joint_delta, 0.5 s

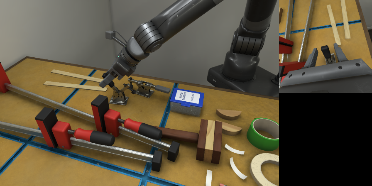R joints -42 32 -45 101 -18 23 60, 726 -17 97, 55 -41 -73, -60 -80 0, 55. Camera 883 587 511, -34 -71 -62, -90 44 -2

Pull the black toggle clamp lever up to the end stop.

R603416623399607737347499
